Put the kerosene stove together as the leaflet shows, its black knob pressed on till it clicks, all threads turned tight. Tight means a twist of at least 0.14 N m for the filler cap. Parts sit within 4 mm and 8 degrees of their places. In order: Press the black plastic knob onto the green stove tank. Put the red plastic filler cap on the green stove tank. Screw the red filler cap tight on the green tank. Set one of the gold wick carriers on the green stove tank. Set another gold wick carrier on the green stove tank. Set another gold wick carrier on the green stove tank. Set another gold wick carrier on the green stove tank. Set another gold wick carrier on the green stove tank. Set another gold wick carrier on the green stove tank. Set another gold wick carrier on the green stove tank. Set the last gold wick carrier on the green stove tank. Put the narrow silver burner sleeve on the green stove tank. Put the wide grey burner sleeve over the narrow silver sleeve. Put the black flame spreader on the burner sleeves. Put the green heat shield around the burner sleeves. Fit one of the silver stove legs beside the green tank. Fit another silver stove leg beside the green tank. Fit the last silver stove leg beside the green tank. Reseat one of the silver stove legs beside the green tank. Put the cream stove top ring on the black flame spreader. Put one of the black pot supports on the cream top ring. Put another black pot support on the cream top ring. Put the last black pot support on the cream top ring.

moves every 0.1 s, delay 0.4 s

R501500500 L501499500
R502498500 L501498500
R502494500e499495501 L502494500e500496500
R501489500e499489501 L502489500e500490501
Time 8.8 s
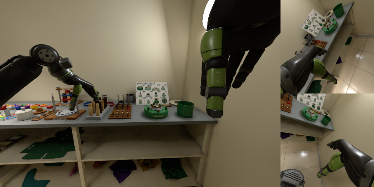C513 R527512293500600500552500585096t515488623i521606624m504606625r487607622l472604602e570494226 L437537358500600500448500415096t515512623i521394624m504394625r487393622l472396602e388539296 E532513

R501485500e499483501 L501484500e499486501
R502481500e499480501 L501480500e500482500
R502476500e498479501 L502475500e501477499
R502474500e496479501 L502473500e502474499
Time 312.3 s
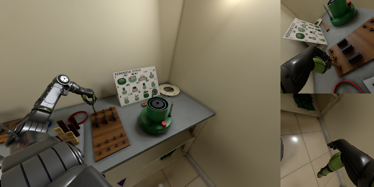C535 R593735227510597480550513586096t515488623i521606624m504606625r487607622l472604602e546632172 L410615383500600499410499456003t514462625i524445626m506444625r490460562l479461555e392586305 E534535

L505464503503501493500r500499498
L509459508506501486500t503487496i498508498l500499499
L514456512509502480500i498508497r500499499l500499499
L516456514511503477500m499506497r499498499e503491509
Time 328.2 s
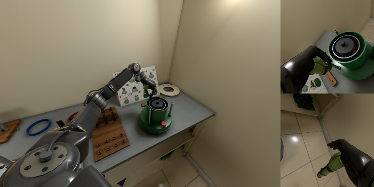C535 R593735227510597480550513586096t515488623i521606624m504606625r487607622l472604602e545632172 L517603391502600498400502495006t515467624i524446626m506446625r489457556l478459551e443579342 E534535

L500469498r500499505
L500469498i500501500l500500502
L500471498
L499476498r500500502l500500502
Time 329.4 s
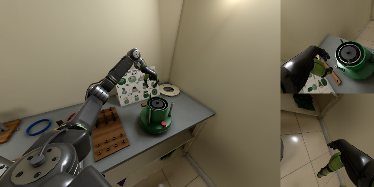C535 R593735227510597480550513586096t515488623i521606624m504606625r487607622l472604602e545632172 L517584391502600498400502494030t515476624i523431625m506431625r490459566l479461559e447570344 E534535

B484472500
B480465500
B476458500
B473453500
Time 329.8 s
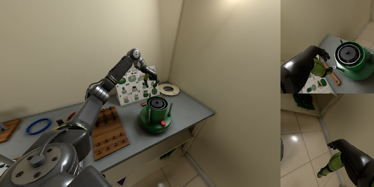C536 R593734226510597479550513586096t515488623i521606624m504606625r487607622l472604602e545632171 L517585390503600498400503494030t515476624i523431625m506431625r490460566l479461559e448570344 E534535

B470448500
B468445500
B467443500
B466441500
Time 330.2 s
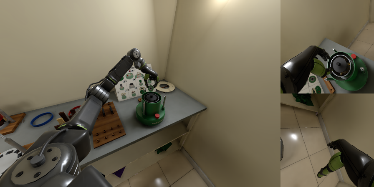C536 R593735226510597479550513586096t515488623i521606624m504606625r487607622l472604602e544632174 L517584390502600498400502494030t515476624i523431625m506431625r490460566l479461559e446570347 E534535

B466441500
B467443500
B469445500
B471450500
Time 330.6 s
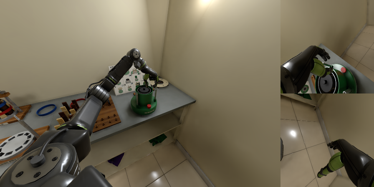C535 R593735227510597479550513586096t515488623i521606624m504606625r487607622l472604602e544632175 L517584391503600498400502494030t515476624i523431625m506431625r490460566l479461559e446570348 E534535

B474455500
B477461500
B481467500
B486475500
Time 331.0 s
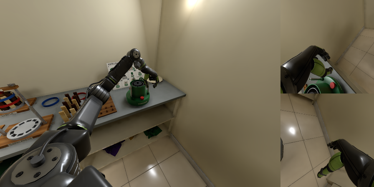C535 R592735228510597480550513586096t515488623i521606624m504606625r487607622l472604602e543632175 L517584391502600498400502494030t515476624i523431625m506431625r490460566l479461559e446570348 E534535

B491483500
B495492500
hold
hold
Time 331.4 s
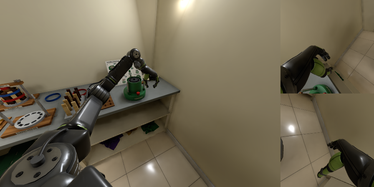C535 R592735228510597480550513586096t515488623i521606624m504606625r487607622l472604602e545632173 L517584391502600498400502494030t515476624i523431625m506431625r490460566l479461559e447570345 E534535

hold
hold
hold
hold
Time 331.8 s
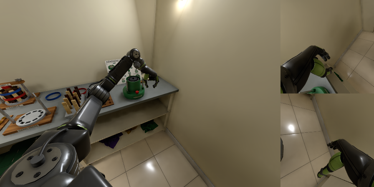C535 R592735228510597480550513586096t515488623i521606624m504606625r487607622l472604602e544632173 L516584391502600498400502494030t515476624i523431625m506431625r490460566l479461559e447570345 E534535

hold
hold
hold
hold
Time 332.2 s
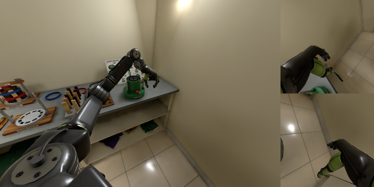C535 R592735227510597480550513586096t515488623i521606624m504606625r487607622l472604602e545632172 L517584391502600498400502494030t515476624i523431625m506431625r490460566l479461559e447570344 E534535

L500500499
L502506500500499500500
L505516501500497501500
L509528503499495501500e505518497
L511540504499493501500e507526496
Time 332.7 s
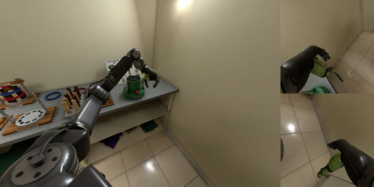C535 R593735227510597479550513586096t515488623i521606624m504606625r487607622l472604602e545632172 L517584391502600498400502494030t515476624i523431625m506431625r490460566l479461559e447570344 E534535

L511550505499491501500e505531493
L510559503499489501500e504536490
L509565501500489501500e504540487
L507570497500489501500e503542483
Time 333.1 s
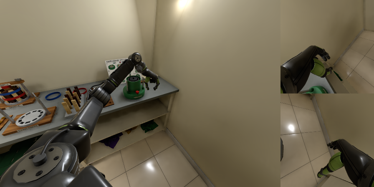C535 R593735227510597480550513586096t515488623i521606624m504606625r487607622l472604602e545632172 L518589392502600498400501491030t515476624i523431625m506431625r490460566l479461559e448574344 E534535

L503573494500488502500e501543479
L499574490500488502500e499542476
L496572487500488501500e497540474
L492565485501489501500e495536473
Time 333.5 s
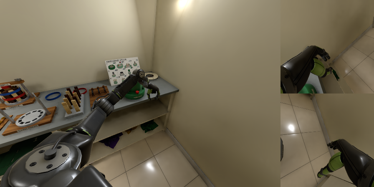C535 R593735227510597480550513586096t515488623i521606624m504606625r487607622l472604602e545632172 L523617394501600496403500476030t515476624i523431625m506431625r490460566l479461559e451589340 E534535

L490560482501490502500e494533472
L489550483501492502500e495526474
L488542484501493501500e495521477
L490531487501495501500e495515482
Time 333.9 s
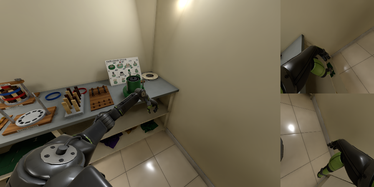C535 R592735227510597480550513586096t515488623i521606624m504606625r487607622l472604602e545632172 L523649390499600495409498459030t515476624i523431625m506431625r490460566l479461559e450607330 E534535

L493520490501497501500e497510488
L497509495e499505494
L499502498
hold
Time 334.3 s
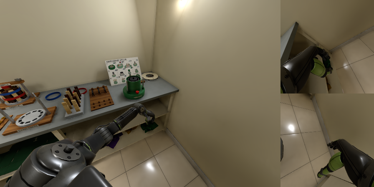C535 R593735227510597480550513586096t515488623i521606624m504606625r487607622l472604602e545632172 L519672383498600496415496447030t515476624i523431625m506431625r490460566l479461559e448619319 E534535

hold
hold
L499501499500499500500
L497507496500498501500
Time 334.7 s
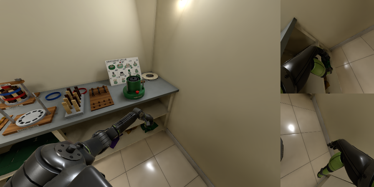C535 R593735227510597480550513586096t515488623i521606624m504606625r487607622l472604602e545632172 L517678381497600497416496445030t515476624i523431625m506431625r490460566l479461559e447622315 E534535

L493516491500497501500
L489526485500496501500e495513482
L484534480501495501500e494517474
L478542474501494502500e491518468
L473546469502492503500e489518463
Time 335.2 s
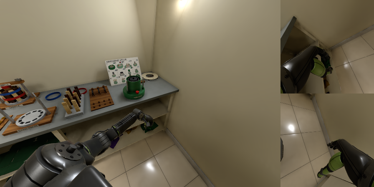C535 R593735227510597480550513586096t515488623i521606624m504606625r487607622l472604602e545632172 L516681379497600497418496444030t515476624i523431625m506431625r490460566l479461559e447622314 E534535

L467549462502492504500e487517457
L462548457502492504500e485514453
L457547452502492505500e484511450
L455542450502493505500e483508450
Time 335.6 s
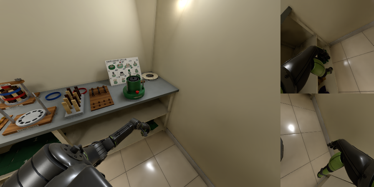C535 R593735227510597480550513586096t515488623i521606624m504606625r487607622l472604602e545632172 L507697370495600497423494437030t515476624i523431625m506431625r490460566l479461559e444629304 E534535

L453538448502494505500
L454531450502495506500
L456525452502496506500
L460519455501497505500
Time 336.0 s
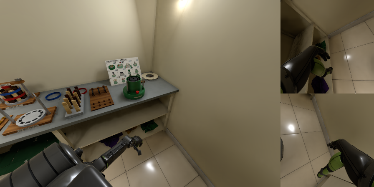C535 R593735227510597480550513586096t515488623i521606624m504606625r487607622l472604602e545632172 L490718351489599499431492428030t515476624i523431625m506431625r490460566l479461559e437635284 E534535

L467513463501498504500
L475509472501499504500
L483505480
L491502490
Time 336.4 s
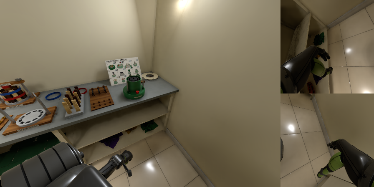C535 R593735228510597480550513586096t515488623i521606624m504606625r487607622l472604602e545632172 L472729332482598501437489423030t515476624i523431625m506431625r490460566l479461559e430635264 E534535

hold
L500500500
hold
hold
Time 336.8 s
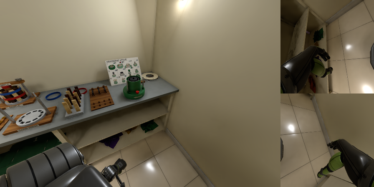C535 R593735228510597480550513586096t515488623i521606624m504606625r487607622l472604602e545632173 L460733319478597502439488422030t515476624i523431625m506431625r490460566l479461559e427633252 E534535

hold
hold
L501500502
L501501502
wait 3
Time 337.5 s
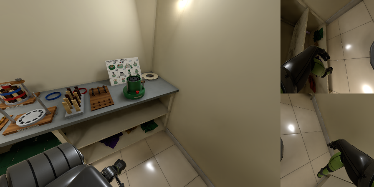C535 R593735228510597480550513586096t515488623i521606624m504606625r487607622l472604602e545632172 L460734318478597502439487422030t515476624i523431625m506431625r490460566l479461559e427632252 E534535

R501499502
R509494509501501500500
R524484524504502499500
R541470542507504498500
R553454558510505499500
R561437570513506499500e545501520
